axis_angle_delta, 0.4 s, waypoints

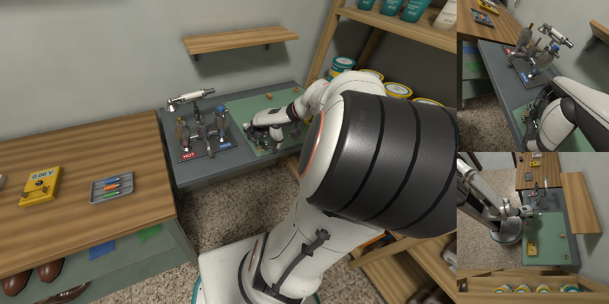R 465 -143 874, 1 2 -100, 79 61 2, 22, tips 23 36 155, 24 97 156, 9 62 106, -14 57 94, -30 56 85. Base. Head -17 49. Camera 15 133 1416, 63 -20 -75, -30 -96 0

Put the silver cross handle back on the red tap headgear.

position: 0.0 0.0 0.0; rotation: -0.36 -0.93 0.03 0.1; gripper: 1.5; thumb: 0.1 0.4 0.0; index: 0.1 -0.6 0.0; middle: 0.0 0.0 0.1; ring: 0.0 0.0 0.0; little: 0.0 0.0 -0.1
base: 0.0 0.0 0.0
